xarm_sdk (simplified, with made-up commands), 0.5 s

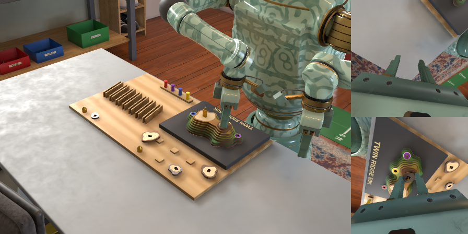R 429 104 97, 6 -4 -100, 70 71 1, 30. L 397 354 144, 0 0 -100, -86 -52 0, 48. Base. Camera 1154 757 755, -53 -64 -56, -78 62 3
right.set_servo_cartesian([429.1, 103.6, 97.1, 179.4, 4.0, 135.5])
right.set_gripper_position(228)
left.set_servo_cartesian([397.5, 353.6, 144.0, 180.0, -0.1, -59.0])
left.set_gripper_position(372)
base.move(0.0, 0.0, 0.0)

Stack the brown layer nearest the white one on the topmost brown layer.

right.set_servo_cartesian([430.2, 102.0, 94.8, 179.3, 4.1, 135.5])
right.set_gripper_position(0)
left.set_servo_cartesian([397.5, 353.5, 144.0, 180.0, -0.1, -59.0])
base.move(0.0, 0.1, 0.0)
